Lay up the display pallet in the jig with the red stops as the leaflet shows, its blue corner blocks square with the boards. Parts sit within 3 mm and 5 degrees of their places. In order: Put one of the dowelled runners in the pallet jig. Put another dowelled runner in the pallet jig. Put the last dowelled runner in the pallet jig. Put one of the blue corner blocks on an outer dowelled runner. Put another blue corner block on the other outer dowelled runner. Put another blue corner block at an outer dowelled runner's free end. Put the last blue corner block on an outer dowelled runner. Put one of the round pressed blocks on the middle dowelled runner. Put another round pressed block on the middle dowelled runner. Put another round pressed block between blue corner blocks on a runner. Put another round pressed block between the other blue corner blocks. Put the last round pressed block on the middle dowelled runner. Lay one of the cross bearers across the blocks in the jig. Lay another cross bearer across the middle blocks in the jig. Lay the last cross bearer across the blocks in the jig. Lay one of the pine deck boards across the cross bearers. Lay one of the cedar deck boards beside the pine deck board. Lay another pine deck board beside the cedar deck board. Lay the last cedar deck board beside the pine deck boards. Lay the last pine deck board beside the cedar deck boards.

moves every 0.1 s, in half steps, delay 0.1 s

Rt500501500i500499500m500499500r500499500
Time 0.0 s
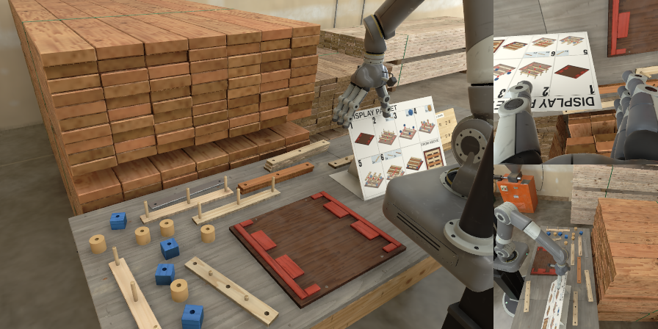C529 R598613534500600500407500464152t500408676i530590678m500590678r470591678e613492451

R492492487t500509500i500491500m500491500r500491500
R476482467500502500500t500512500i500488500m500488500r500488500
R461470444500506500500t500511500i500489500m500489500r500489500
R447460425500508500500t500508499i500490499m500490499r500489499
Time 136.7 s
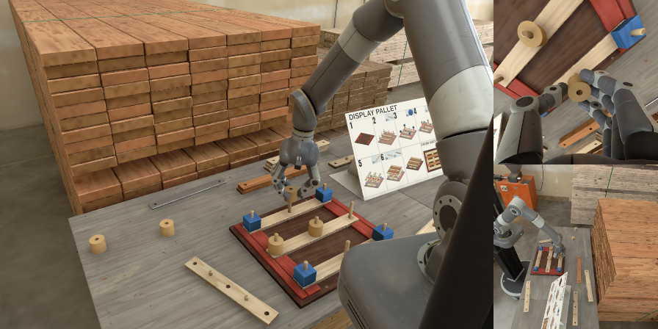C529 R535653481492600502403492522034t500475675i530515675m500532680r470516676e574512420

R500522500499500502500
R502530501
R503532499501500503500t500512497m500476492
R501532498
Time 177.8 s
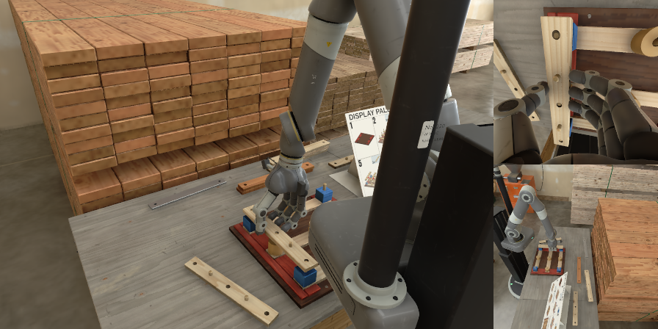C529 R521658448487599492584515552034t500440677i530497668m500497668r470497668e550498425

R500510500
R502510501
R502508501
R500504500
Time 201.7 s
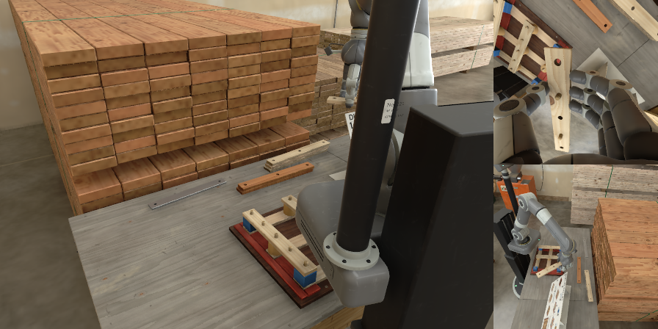C529 R583596528496599485538515591034t500441677i530498668m500498668r470498668e570495446

R477510392497556501500
R477526395496554499500
R481552410496546499500
R486580432497534501500
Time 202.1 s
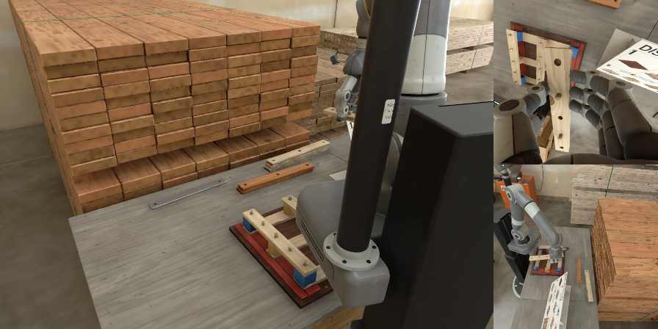C529 R578600501490599487576516564034t500441677i530498668m500498668r470498668e572487425

R492598458498522499500
R495608482498510499500
R497612493
R500612500500500500500
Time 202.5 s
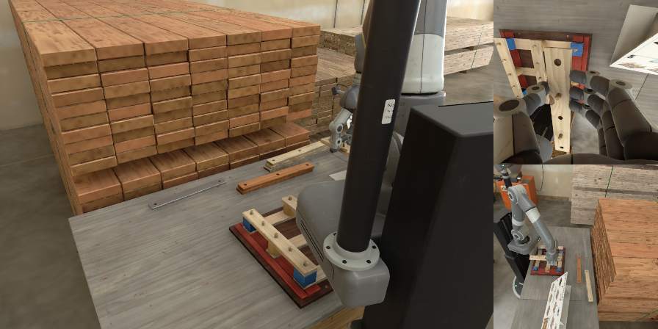C529 R576623493488599488584516552034t500441677i530498668m500498668r470498668e571488427

R502604501
R500592500
R500576500
R502558501
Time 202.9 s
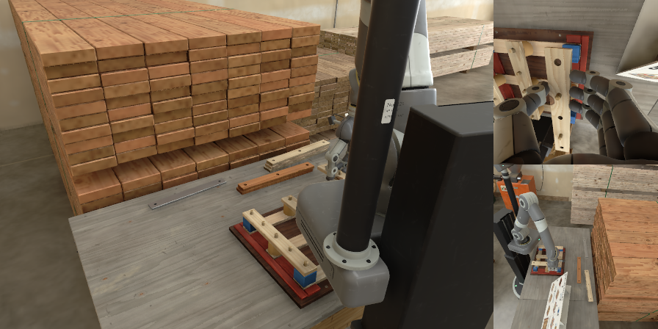C529 R576645493489598487584517551034t500441677i530498668m500498668r470498668e568495446

R502536501
hold
hold
R500500500
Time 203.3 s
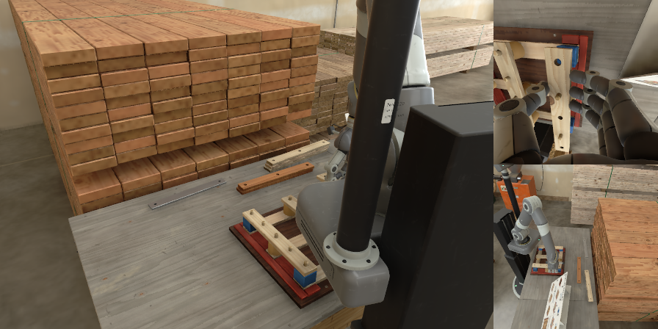C529 R576652493488599488584516552034t500441677i530498668m500498668r470498668e568499453

hold
hold
R498504499503500499500
R499506497504500498500
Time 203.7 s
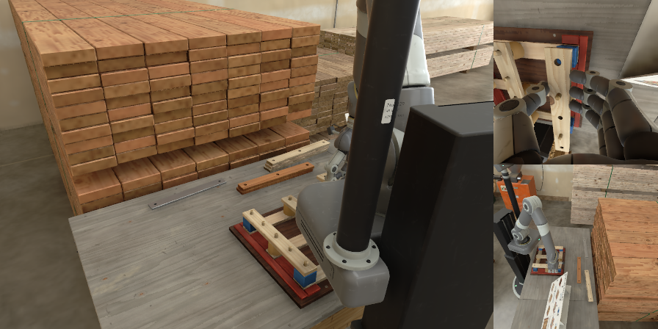C529 R576652493489599488584516552034t500441677i530498668m500498668r470498668e568499453

R499506497504500498500
R499508497504500498500
R499508497504500498500
R499508497503502499500
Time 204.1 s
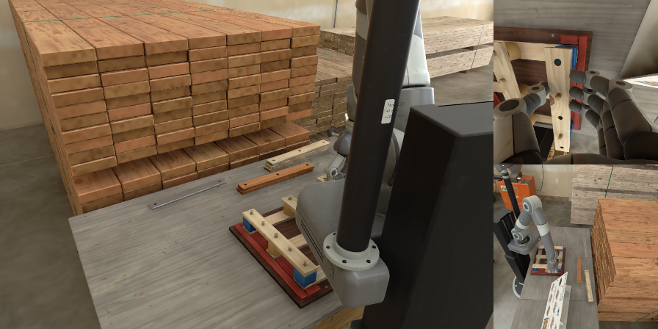C529 R576654492490599491584513552034t500441677i530498668m500498668r470498668e568499453

R501508498
R501508498
R500510500
R500510500
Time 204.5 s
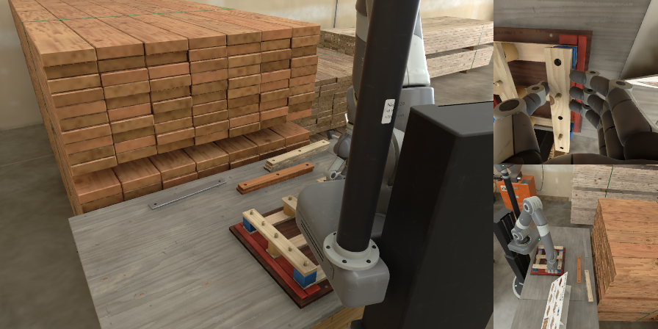C529 R576656492490599492585512552034t500441677i530498668m500498668r470498668e568499454

R500510500
R500510500
R498510499
R498510499502500501500
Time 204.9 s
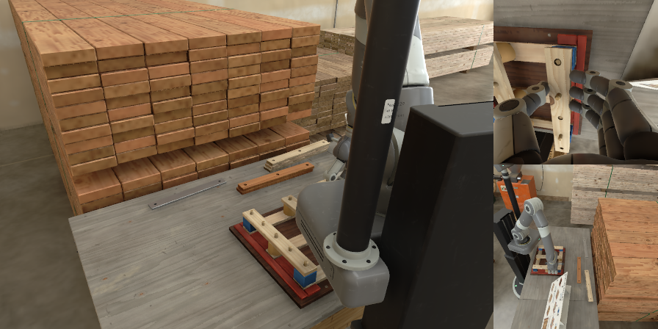C529 R576658492490599492585512552034t500441677i530498668m500498668r470498668e568501457

R500508500
R500508500
R499510502
R500508500
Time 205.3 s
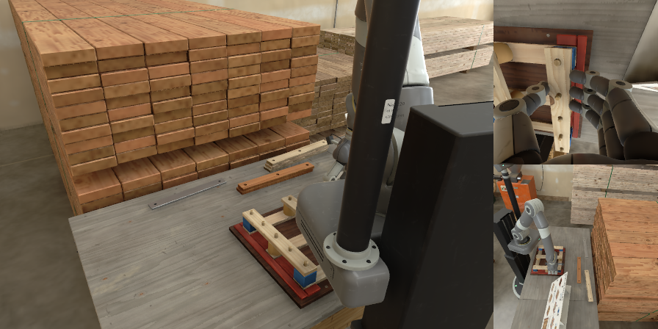C529 R576661492490599493584512552034t500441677i530498668m500498668r470498668e569502458

hold
hold
Rt500491499i500504503m500504503r500504503
Rt500487499i500505504m500505504r500505504
Rt500484497i500507504m500507504r500507504
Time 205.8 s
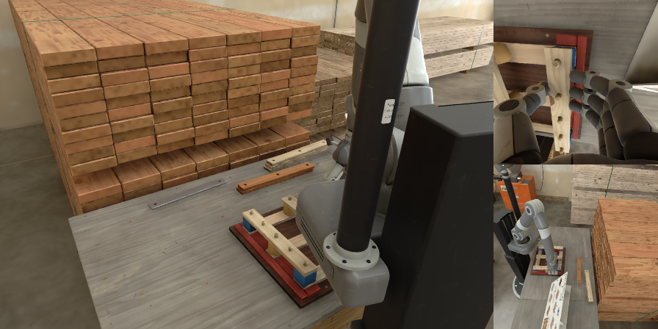C529 R576661492490599493584512552035t500440677i530499668m500499669r470499668e569502459

Rt500488498i500505503m500505503r500505503
Rt500499500i500501501m500501501r500501501
Rt500506501i500498500m500498500r500498500
Rt500508501
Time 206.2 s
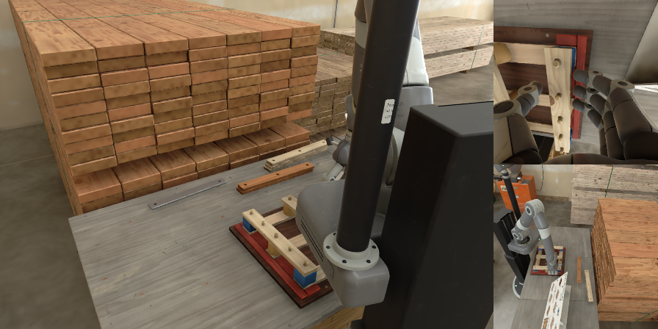C529 R576661492490599493585512552055t500427675i530505672m500505673r470505673e569502459

Ri500498500
Rt500504500r500499500
hold
hold
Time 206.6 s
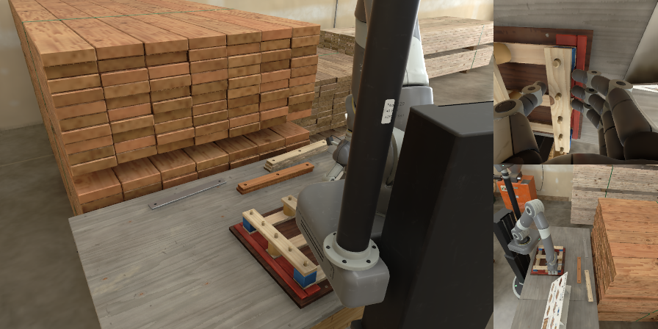C529 R576661492490599493585512552045t500434676i530502672m500502672r470502672e569502459

R496476502500502500500
R490450508500506500500
R474434521500516500500
R455432537499526502500
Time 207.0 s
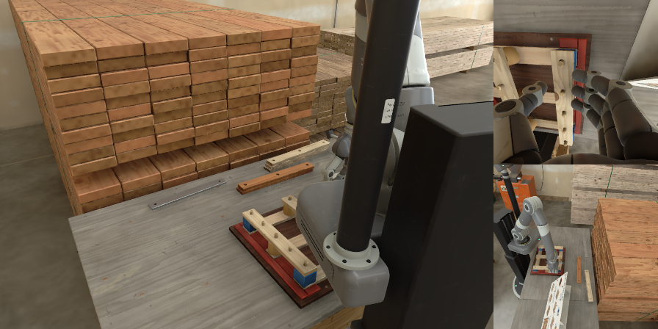C529 R574654493489599494586512549044t500435676i530502672m500502672r470502672e568499454

R437448554499538502500
R423470566498548503500
R419486573498552503500
R424496576499552502500
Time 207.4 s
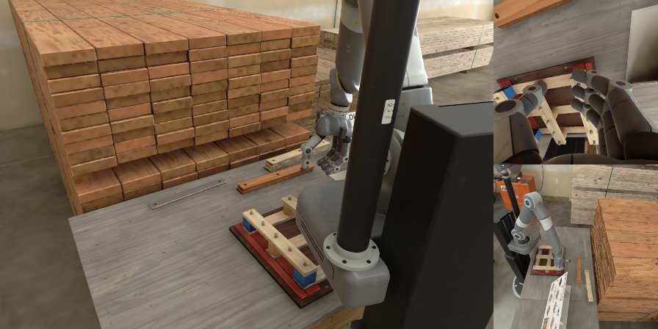C529 R559644506486599496597514519044t500435676i530502672m500502672r470502672e561497448

R435500581501554503500
R449500586502554504500
R466500593502554504500
R479500599502554504500
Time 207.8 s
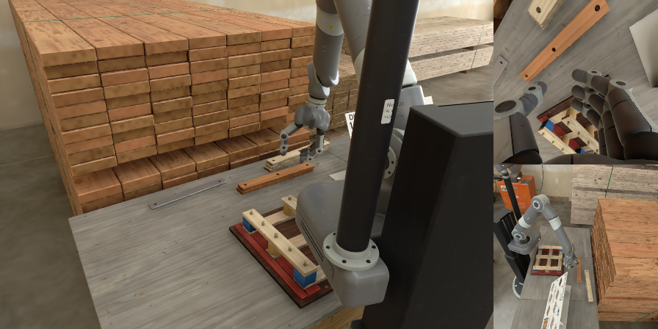C529 R546644525484599502596516478044t500435676i530502672m500502672r470502672e550503455

R495500603505554503500
R507502607505552503500
R513510606503550502500
R516518601504548501500
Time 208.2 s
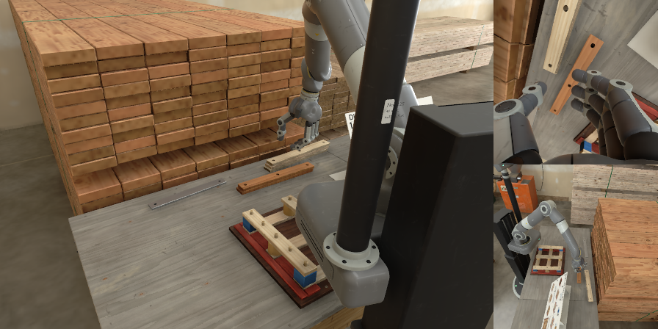C529 R545644548485598510579518441044t500435676i530502672m500502672r470502672e543513464

R515532585504540501500
R513544562504530501500
R510548538504518501500
R506542516504508501500
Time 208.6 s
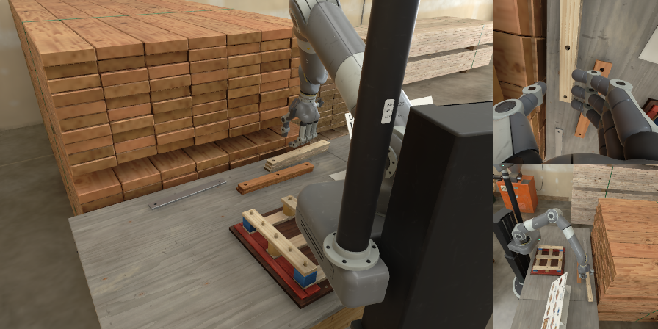C529 R547652565488598514560519422044t500435676i530502672m500502672r470502672e539526475

R505524503
R503506499
R501500498500500500500
hold
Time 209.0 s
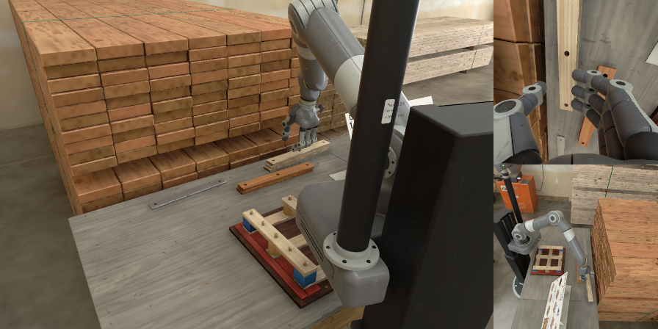C529 R548656566488598516558520421044t500435676i530502672m500502672r470502672e539530477

hold
Rt500493500i500495497m500495497r500495497
hold
Ri500496497m500496497r500496497
Rt500496500i500497497m500497497r500497497
